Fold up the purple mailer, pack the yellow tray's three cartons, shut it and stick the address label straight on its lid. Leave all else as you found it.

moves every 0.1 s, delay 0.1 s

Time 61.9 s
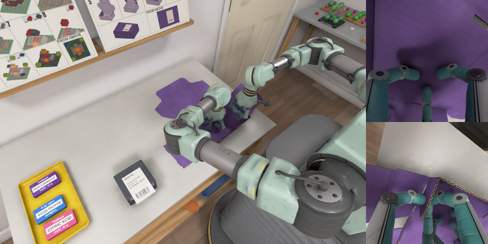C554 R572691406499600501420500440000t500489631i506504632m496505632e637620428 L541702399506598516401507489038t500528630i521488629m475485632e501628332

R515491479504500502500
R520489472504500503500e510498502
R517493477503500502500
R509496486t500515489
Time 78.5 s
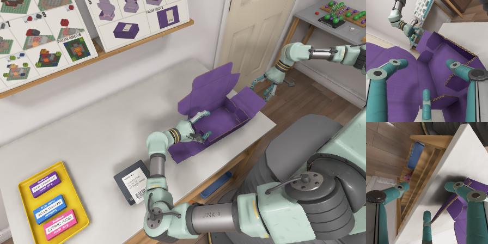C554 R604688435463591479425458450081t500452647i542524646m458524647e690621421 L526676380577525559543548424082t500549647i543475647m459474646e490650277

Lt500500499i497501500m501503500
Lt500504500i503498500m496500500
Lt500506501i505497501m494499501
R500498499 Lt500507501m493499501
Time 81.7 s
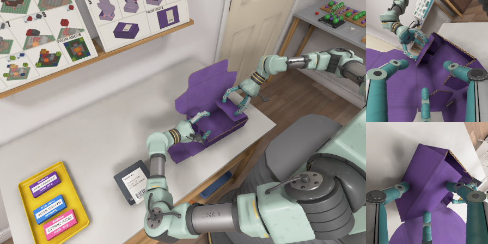C554 R564682408447579468435438455082t500452647i543527647m457524647e665629426 L526677380577524559543548424077t500545646i543475646m463474646e490651276

R498505498507501490500t500512489i491493493m511494490
R498508499510501486500t500511489i491492491m511494489
R497511498511501484500t500503498i489491490m503498494
R497513499512500483500t500495505i494493494m503498496
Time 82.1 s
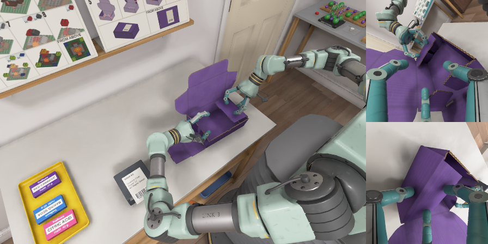C554 R563684408456586475428450452056t500467635i535523639m472516635e657625428 L526677380577524559543548424077t500545646i543475646m463474646e490651277

R498515499512500483500i494493495
R499516500512500483500t500500503i497495500m502499500
R500517501512500483500t500507497i493494498m506497498
R501516501512500483500t500509494i492494496m507496497
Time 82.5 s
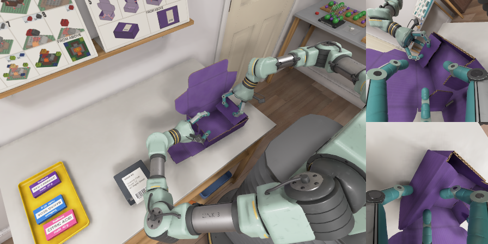C554 R563688408472595485421469447052t500462641i528518633m474515632e648623428 L526677380577524559543548424077t500545646i543475646m464474646e490651277

R502516502511501483500t500508495i492494496m507496497
R503515502511501483500t500507495i493494497m506496498
R504513503511501483500t500506496i494495498m505496498
R505511503510500484500t500506496i495495499m505495499
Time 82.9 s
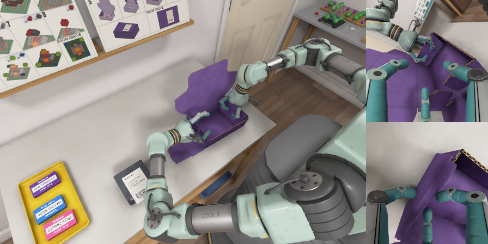C554 R563694408492600499417492445036t500470635i520514630m481513629e634619427 L526677380577524559543548424076t500545646i543475646m464474646e490651277

R506511503509500487500t500508496i494494499m506494499
R507510504506500490500t500505497i497495500m503495501
R507509504504500493500t500504498i500496502m500497502
Rt500502499i502497503m498497503
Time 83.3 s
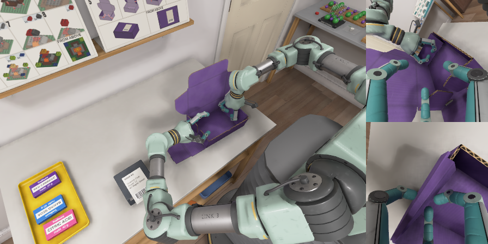C554 R564696409507599510417512445029t500471632i516513628m485512628e623616425 L525677380577524559543549424077t500545646i543475646m464474646e491651276

Ri503497503
Rt500501500i504498504m496498504
hold
Ri505498504
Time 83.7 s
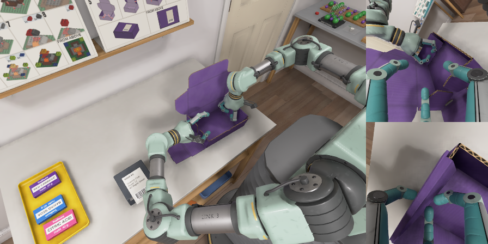C554 R564696409510599511418515445030t500471632i515514628m486513628e622616424 L525677380577524559543549424077t500545646i543475646m464474646e491651277

Rt500501500 Lt500501500i496503499m497503499
R506507503m495498504 Lt500491499i485509497m509510496
R505506502 Lt500482497i474515493m520516492
R502504501i505498503 L504498500t500476493i468518486m528520486
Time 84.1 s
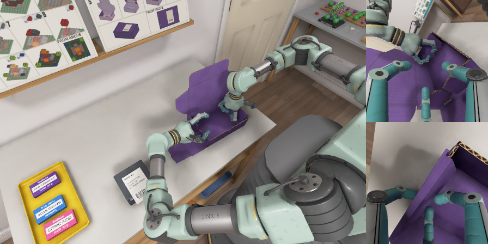C554 R565696409511599511418515445033t500469633i517514630m484513630e622616424 L526678380577524559543548424060t500538645i534481645m468480644e491651277

R500501499 L505487501t500481492i475514486m523515487
R500501499 L505474502502503504500t500487492i485509484m514509484
R500501499501501500500 L505465504504508510500t500513499i516491498m484491499
R501501499 L505469505505513515500t500512494
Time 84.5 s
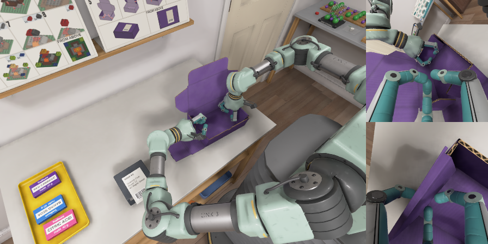C554 R564697409511599511418516446035t500467634i518514631m483512631e621616424 L527673380578526558541550423004t500516636i506497628m493497628e490650276

L504481504504510512500t500511496
Lt500504497i508495502
L501499500t500502500i503498501
hold
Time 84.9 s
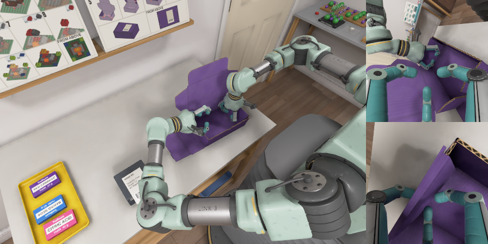C554 R564697409511599512417516446035t500467634i518514631m483512631e621616424 L528667381579533551526557422043t500530633i525485632m475486632e486644281

hold
R501499500
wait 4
R502500499 L503497502502507509500
R502501499 L504496504504515518500
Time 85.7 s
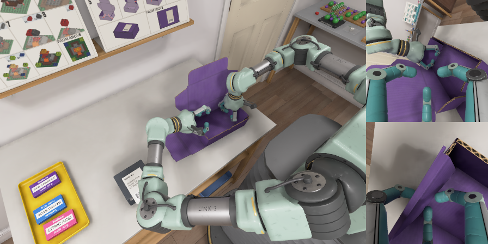C554 R564696409511599512417516446036t500467634i519514631m482513632e621616424 L527667381580533551526557422044t500530633i526485633m474485632e486644281

L506496508507522527500
L506499509507524530500
R502501499 L506500510508526531500
L506501509508526532500
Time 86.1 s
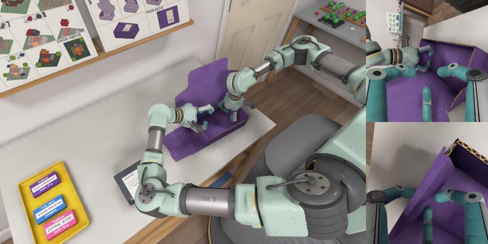C554 R564697409511599512417516446036t500467634i519514631m482512632e621616424 L529667383578551536493565424044t500530633i526485633m474485632e485638291

L506502509508526532500
L507502508508526532500
L508503509508526532500
L508504509509526532500
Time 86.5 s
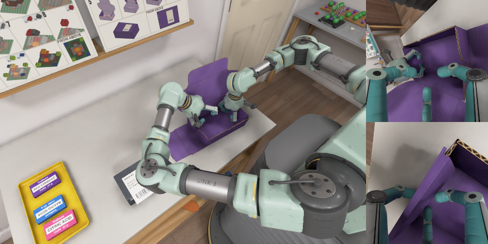C554 R564697409511599512417516446036t500468634i519514631m482512632e621616424 L530669386562576520446559441044t500530633i526485633m474485632e485630305

L509505510509526532500
L510507510508526531500
L513511511508526531500
L515517513508525530500
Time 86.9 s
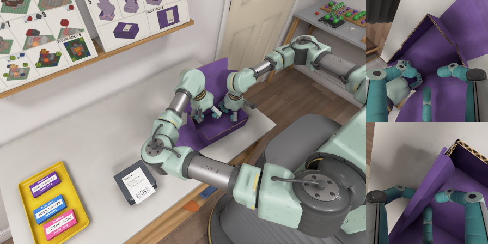C554 R564697409511599512417516446036t500468634i519514631m482512632e621616424 L532672389533593513412536469044t500530633i526485633m474485632e489625316

L518529517506518522500
L519540518503510513500
L515547513501503505500
L508547506
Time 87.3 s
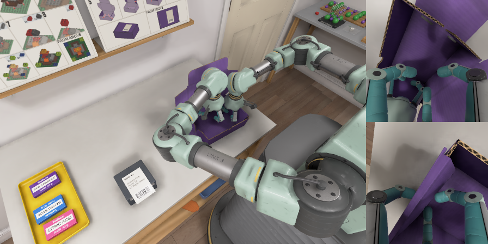C554 R564697409511599512417516446036t500468634i519514631m482512632e621616424 L537681395509599515401510494044t500530633i526485633m474485632e496628326

L502542501
L500537499
L501530499
L501524499
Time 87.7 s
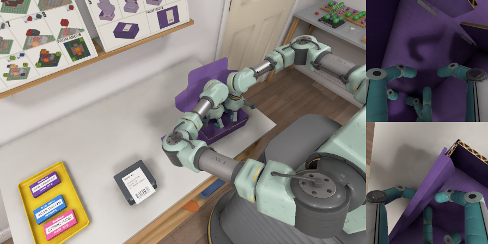C554 R564697409511599512417516446036t500468634i519514631m482512632e621616424 L538697397507599515400508495044t500530633i526485633m474485632e501638326

L501514499
hold
L501509498
Li501500503
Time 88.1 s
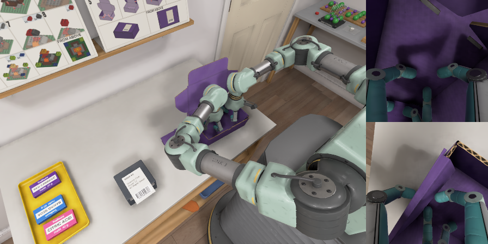C554 R565697409511599512417516446036t500468634i519514632m481513632e621616424 L538701397507599516400508495043t500529631i525485631m474485632e503641326

hold
Rt500505498i500497500m501498500 Lt500501503i502501504
R501501500498500500500t500510496i494494497m507494496 Lt500502503
R502502501497499499500t500516493i487489491m514490490
R503502502496499499500t500519490i482487486m519488485 Lt500502503i502501504
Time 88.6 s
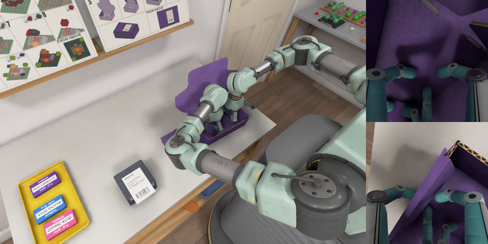C554 R565697409511599512417516446034t500469633i519513631m482512632e621616424 L538701397507599515400508495043t500530631i525485631m474485632e503641326

R504501502496498499500i486489489m514490489 Lt500502504i502500505
R504501503495498500500t500519491i490491494m510490494 Li503500505
R505502504494498499500m508491496
R506503505494498499500
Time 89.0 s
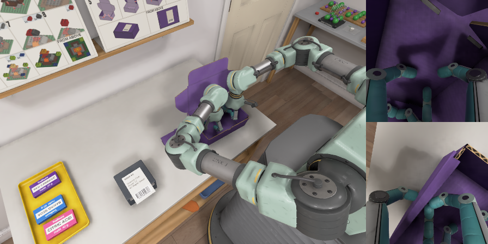C554 R566697410511599507418513444016t500474632i508509625m493508625e623617425 L539701397507599515400507495043t500530632i525485632m474485632e503641326

R506504505494498499500
R506504505494499502500 Li504500505
R506504505494500505500
R506504505494500508500t500514492i492489492m508489493
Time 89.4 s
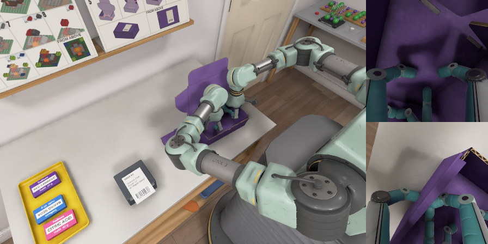C554 R566697410511599500419509441015t500477632i507510627m494509626e625618425 L539701397507599515400508495043t500530632i525485632m474485632e503641326

R506504505494500509500 Lt500502503i505499505
R506504505494500509500
R506504505494500509500
R506504504494500509500t500512494i491487490m509487491
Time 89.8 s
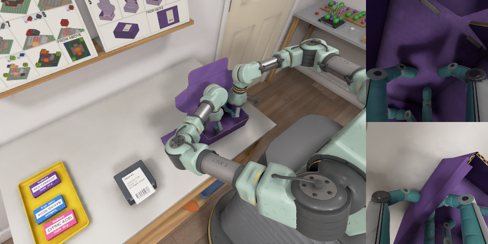C554 R566696410500600492419496442016t500478631i507511628m494511627e633620427 L539701397507599515400508495043t500530633i525485632m474485632e503641326

R505504504494500509500 Li506499505
R505504504496500507500
Rt500511496i491486488m509486489 Lt500503503
Li507499505
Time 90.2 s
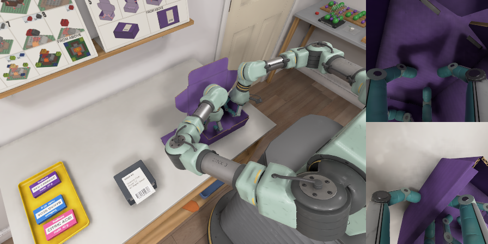C554 R566696410490598486420483443016t500479630i507512629m494512628e641623427 L539701397507599515400508495043t500530633i525485632m474485632e503641326

hold
Rt500509497i490486487m510485488
R504504504499499500500
R504503504497500503500
R505502504495500507500 Li508498505
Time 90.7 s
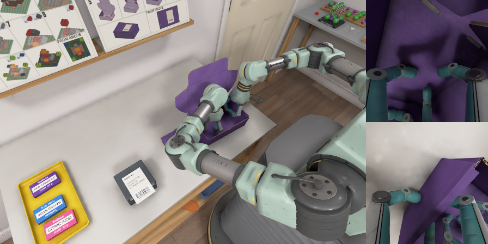C554 R566696410489598485420482443016t500479630i507512629m494512628e641624427 L539701397507599515400508495043t500530633i525485632m474485632e503641326

R505501504494500510500t500509497i490486486m510485486
R505501504494500511500
R505500504495500508500
Rt500508499i490485485 Li509498506
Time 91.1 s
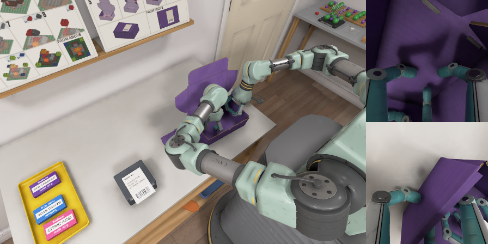C554 R566696410478595479422470445017t500479629i507512629m494512629e647626427 L539701397507599515400508495043t500530633i525485632m474485632e503641326

hold
hold
R503502502501500499500t500506500i491488489m510491489 Lt500504503
R502503502503500497500t500502500i497496497m503496497
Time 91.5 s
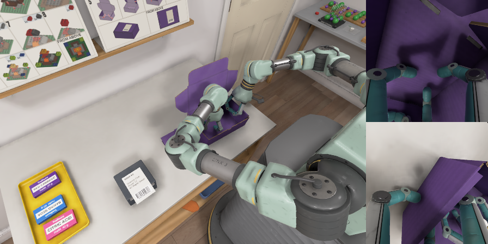C554 R566696411477595478422468445017t500479629i507513629m494512629e649627427 L539701398507599515400508495043t500530633i525485632m474485632e503641326

R501503501504500495500t500499500i501500500m499500500 Li510498506
R500504501504500494500t500498500i502501500m498501500 Li510497506
R500504500504500494500t500496500i503501500m497501500
R499504499505500494500t500495500i504501500m496501500
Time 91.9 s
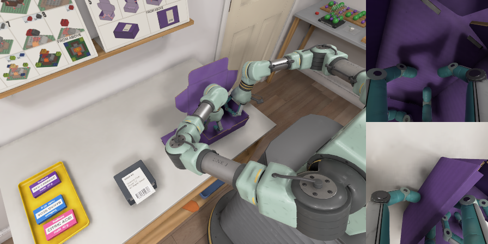C554 R566697411482597482421475444021t500477630i508515629m493514629e646626427 L539701398507599515400508495043t500530633i525486632m474485632e503641326

R499503499505501494500t500491504i517506503m482507503
R498502498505501494500t500490507i522508507m477509507 Li511496506
R498501499505501493500t500494505i525504507m476504507
R497501498505500493500t500497502i520501505m490499504
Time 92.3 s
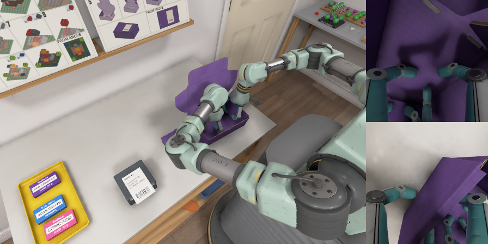C554 R566698410489599488419484444050t500467635i525522634m475521634e641624427 L539701398507599515400508495044t500530633i526486632m474485632e503641326

R497501498505500494500m498496501
R497501498505500494500i507496501m503497500
R498502498505501494500i502496500
R497501498505501494500i499495500 Lt500504504i512495507
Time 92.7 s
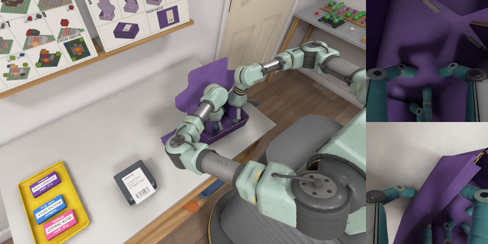C554 R565698410497600494418494443061t500466636i540521637m469518636e635622427 L539701398507599515400508494044t500530632i526486632m474485632e503641326

R498502498505501494500i496496499
R497501498505500494500i494496499
Ri493496499
R499500499502500498500i493496499
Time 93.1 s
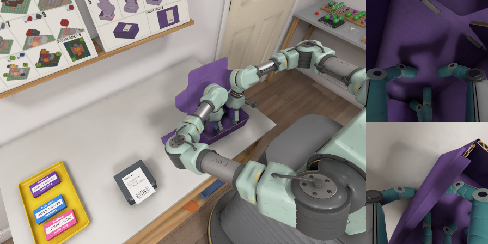C554 R564699409504600500417504444057t500465636i537517636m470517636e628621425 L539701398507599515400508494043t500530633i526485632m474485632e503641326

Ri494497499
Ri494498499
Ri495499499 Li513495506
Rt500502499i493499497m503498497
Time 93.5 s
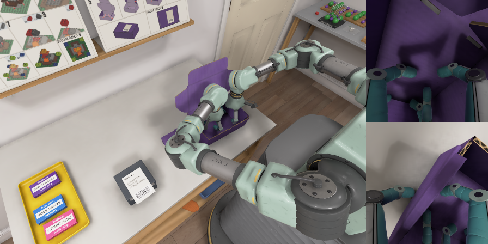C554 R564699409505600501417505444053t500465636i531516636m470517636e627620425 L539701398507599515400508494043t500530633i526485632m474485632e503641326

R501499501t500505497i495499497m504497497 Li513495507
hold
R502499502499500501500t500501499i497498498m503498499 Lt500505503
R502499502t500497501m505497499 Li514494507
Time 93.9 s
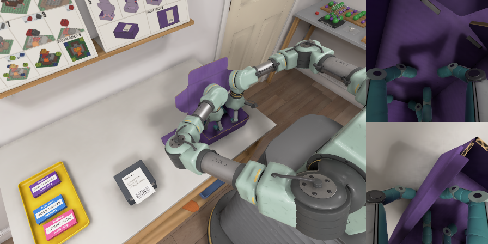C554 R565699410505600501417505444047t500468634i527517634m473515633e627621425 L539701398507599515400508494043t500530633i526485632m474485632e503641326

R503500503499499501500t500497502i497497499m505497499
R504500502499499501500i496496500m505496499
R504500503i496496500m506496499
R504499502499500501500i496496499
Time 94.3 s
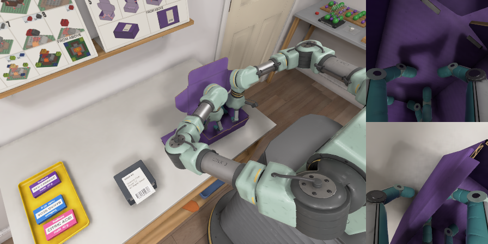C554 R565700410504600500417503444045t500465635i525515633m476515634e628621425 L539701398507599515400508495044t500530633i526485632m474485632e503641326

R504499503499499501500i495496499m501499499
R504500503498499501500i495496499
R504500503i494495499
R504500504499500501500m500499499
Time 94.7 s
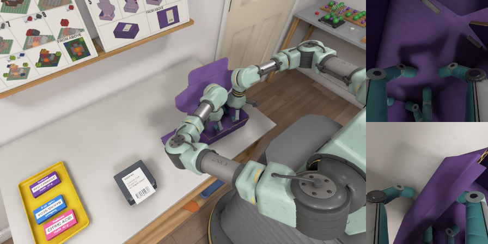C554 R566700411503600498418501443043t500465636i523516635m478514634e630621426 L539701398507599515400508495044t500530633i526485632m474485632e503641326

Ri494494498
R504500504i494494498 Lt500505503i515493507
R503500503i494493498
R503500503500500500500i494493498
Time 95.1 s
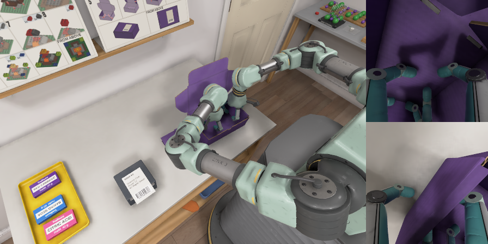C554 R567700411502600497418500443042t500465636i521516635m478515633e632622426 L539701398507599515400508495044t500530633i526485632m474485632e503641326

Ri494492497
Ri494492497
R502500503i494492497
hold
Ri494492497
hold
Rt500509495i490491492m508494495 Li516493507
Rt500515492i483486486m516489489
Rt500513493i483486486m516489489 Lt500506503i516492507
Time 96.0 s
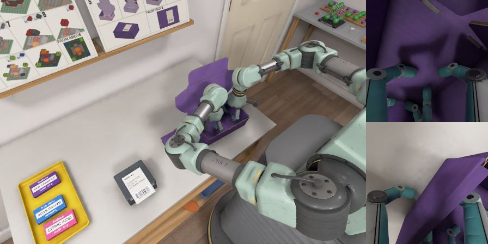C554 R567700411502600497418500443035t500471633i517514634m479513633e632622426 L539701398507599515400508495044t500530633i526485632m474485632e503641326

R501498502501500499500t500510495i482485484m517489487
R500496500502501498500m515490487
R499495499502501498500t500511496i483486485m517488487 Li517494507
R498495499502501498500t500512496i483486486
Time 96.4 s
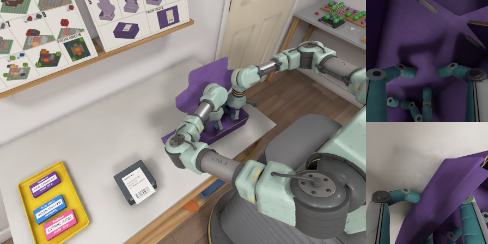C554 R567701411504600498417503444017t500478629i508509630m488509630e630622426 L539701398507599515400508495044t500530632i526484632m474485632e503641326

Rt500513495i484486486m515488488
Rt500514494i485485485m515488486
Rm514488486
Rt500514493m514488485
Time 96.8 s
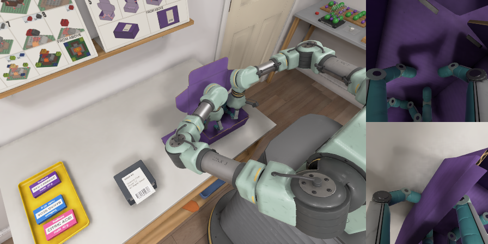C554 R567701411505600499417504444012t500479630i505508632m490508631e629621426 L539701398507599515400508495044t500531633i526485632m474485632e503641326

Lt500505503
hold
hold
Ri487485484m514487484 Li518494507
Lt500504503
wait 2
R499496499498500503500
R500496499496500506500i488485484m513487484 Li518494508
